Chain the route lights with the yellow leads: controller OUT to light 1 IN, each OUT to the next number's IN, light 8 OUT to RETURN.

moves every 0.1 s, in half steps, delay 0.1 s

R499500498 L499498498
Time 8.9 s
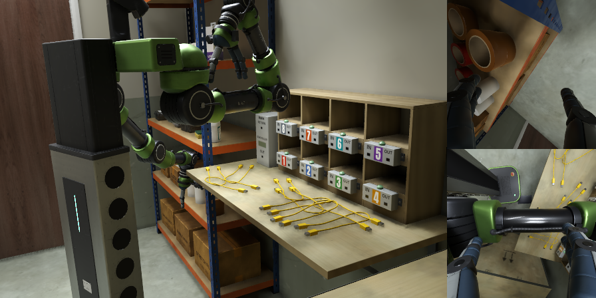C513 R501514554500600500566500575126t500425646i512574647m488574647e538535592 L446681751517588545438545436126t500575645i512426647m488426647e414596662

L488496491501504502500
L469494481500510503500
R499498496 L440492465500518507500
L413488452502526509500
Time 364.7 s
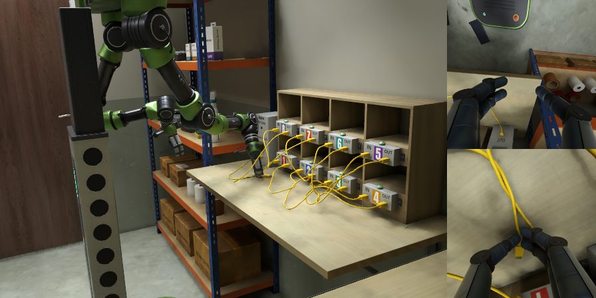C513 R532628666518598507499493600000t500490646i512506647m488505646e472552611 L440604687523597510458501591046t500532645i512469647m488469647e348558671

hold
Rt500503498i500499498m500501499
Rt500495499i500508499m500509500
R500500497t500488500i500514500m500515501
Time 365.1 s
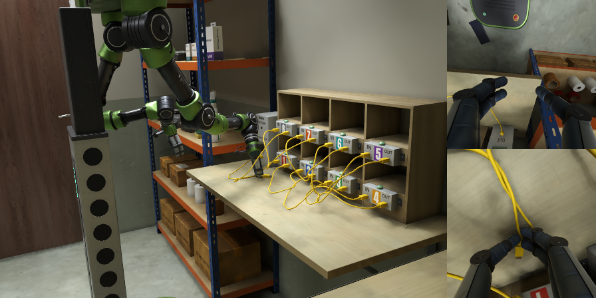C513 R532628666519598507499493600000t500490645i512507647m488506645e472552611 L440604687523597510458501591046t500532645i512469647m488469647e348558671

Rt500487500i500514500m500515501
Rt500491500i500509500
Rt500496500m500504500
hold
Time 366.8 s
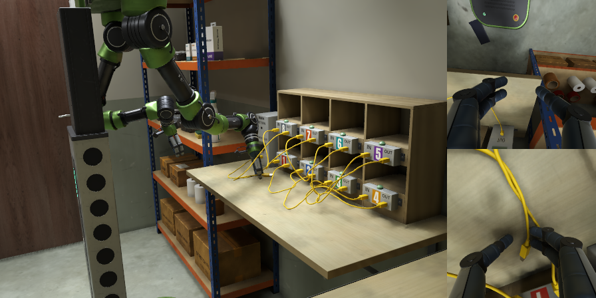C513 R532628666519598507499493600027t500478646i512522646m488521646e472552611 L440604687523597510458501591046t500532645i512469647m488469647e348558671

R500500503505506494500
R502500506509512488500
R506500508513518483500t500499499
R510500507514520482500
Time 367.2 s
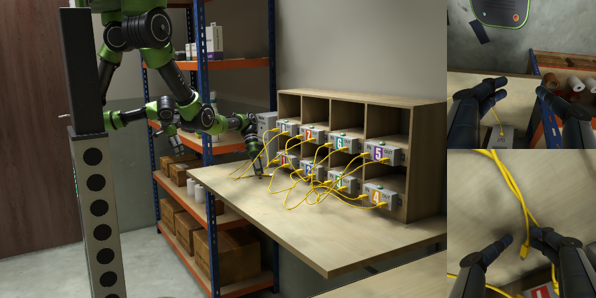C513 R532627666521597508501491600027t500477646i512522646m488521646e471553611 L440604687523597510458501591046t500532645i512469647m488469647e348558671

R516502505514520482500
R520502503513518483500
R522502499509514486500
R520502497507510490500t500500501
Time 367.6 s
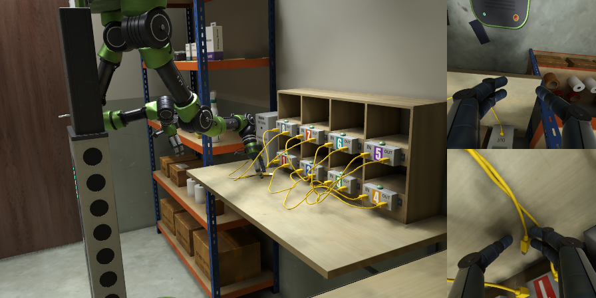C513 R534627667532594512511484598027t500477645i512522646m488521646e469554609 L440603687523597510458501591046t500532645i512469647m488469647e349558671

R515502497
R509502496
hold
Rt500497501
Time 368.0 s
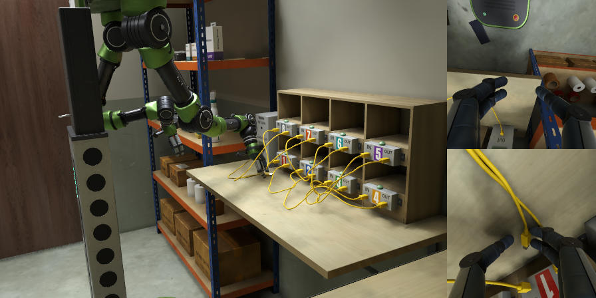C513 R537627667537592513515481597025t500479645i512522646m488521646e470554609 L440604687523597510458501591046t500532645i512469647m488469647e349558671

R503502498t500497502
Rt500496502
hold
hold
Rt500495501
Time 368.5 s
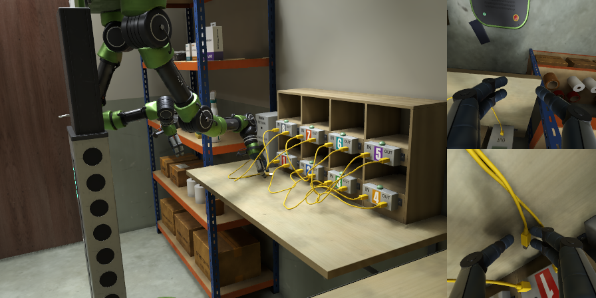C513 R537627667537592513515480597025t500479645i512522646m488521646e470554609 L440604687523597510458501591046t500532645i512469647m488469647e349558671

hold
hold
R502502503t500503501i500496500m500496500
R506502511t500504500
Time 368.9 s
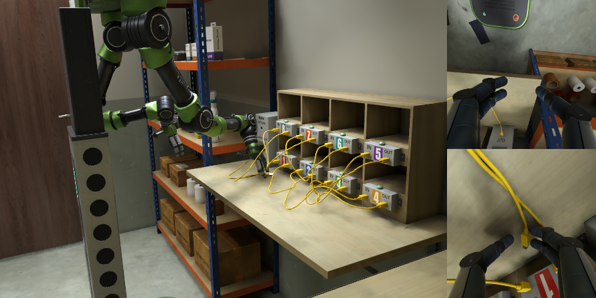C513 R537627667537592513515480597026t500479645i512521646m488521646e470554609 L440604687523597510458501591046t500532645i512469647m488469647e349558671

R508502514t500504500i500496500m500496500
R509502516t500505500i500495500m500496500
Rt500504500m500496500
R504502505t500504500i500495500m500496500
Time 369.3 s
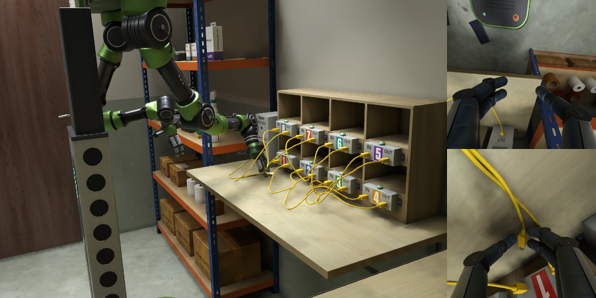C513 R539627670537592513515480597014t500484645i512516646m488515646e471552611 L440604687523597510458501591046t500532645i512469647m488469647e349558671

Rt500504500i500495500m500496500
Rt500500501i500499500m500501500
Rt500511495i500491496m500492497
Rt500523488i500481491m500483492
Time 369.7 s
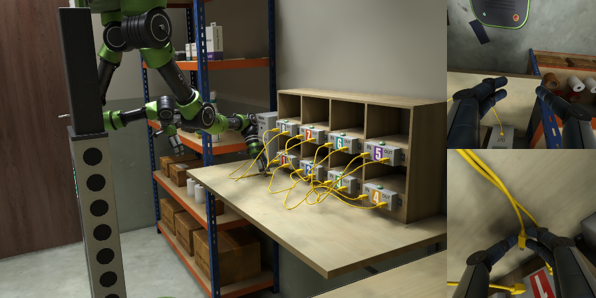C513 R539627670537592513515480597010t500486646i512514647m488513646e472552612 L440603687523597510458501591046t500532645i512469647m488469647e349558671

Rt500530482i500475488m500476489
Rt500523487i500480491m500481491
Rt500518491i500483493m500483493
hold
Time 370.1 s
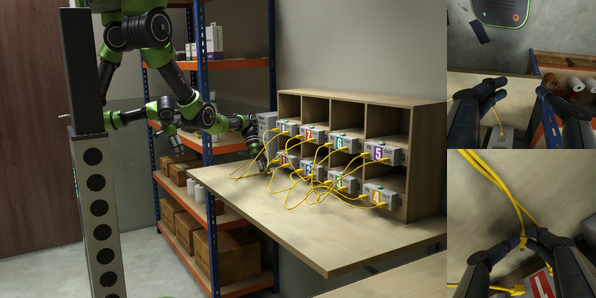C513 R539628670537592513515480597005t500490643i512513646m488513646e472552612 L440604687523597510458501591046t500532645i512469647m488469647e349558671

hold
hold
R494484499502500499500
R486468498503500498500
R473450500505498494500
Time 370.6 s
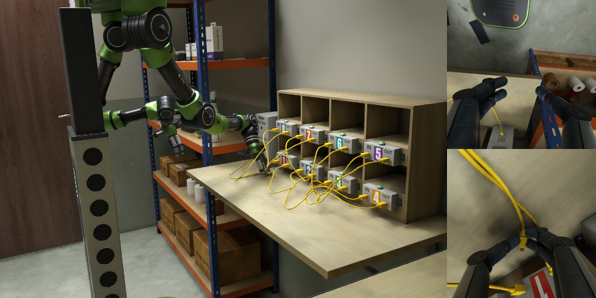C513 R539627670537592513515480597006t500490643i512513646m488513646e472552612 L440604687523597510458501591046t500532645i512469647m488469647e348558671

R459438505510494490500t500520489i500480491m500480491
R445434516515490487500t500520490i500481491m500481491
R433434524518486487500m500480491
R435438533522484489500t500523488i500478490m500478490
